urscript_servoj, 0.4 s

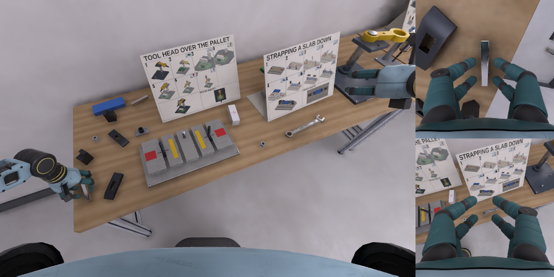R joints -28 71 41 127 66 -62 111, 498 -389 1187, 76 7 -64, 9 -100 0, 24, tips 19 -20 131, 19 20 131, -19 20 131, -19 -20 131. L joints 12 81 -52 96 75 -52 -39, 334 464 832, 0 0 -100, -57 82 0, 27, tips 19 22 131, 19 -22 131, -19 -22 131, -19 22 131. Torso joints 818. Base. Head 0 57. Camera 122 0 1505, 54 0 -84, 0 -100 0
servoj([-0.4845, 1.2355, 0.7119, 2.2207, 1.1482, -1.0839, 1.9457]) # right
rq_move(200) # right
set_thumb([0.019, -0.020, 0.131]) # right
set_index([0.019, 0.020, 0.131]) # right
set_middle([-0.019, 0.020, 0.131]) # right
set_ring([-0.019, -0.020, 0.131]) # right
servoj([0.2016, 1.4142, -0.9017, 1.6689, 1.3010, -0.9063, -0.6809]) # left
rq_move(193) # left
set_thumb([0.019, 0.022, 0.131]) # left
set_index([0.019, -0.022, 0.131]) # left
set_middle([-0.019, -0.022, 0.131]) # left
set_ring([-0.019, 0.022, 0.131]) # left
set_torso([0.818])
set_base([0.000, 0.000, 0.0000])
set_head([-0.0005, 0.9991])

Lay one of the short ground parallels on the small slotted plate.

rq_move(201) # right
set_ring([-0.019, -0.021, 0.131]) # right
servoj([0.1991, 1.3676, -0.9085, 1.6204, 1.2795, -0.8967, -0.6933]) # left
set_base([0.000, 0.000, -0.0002])
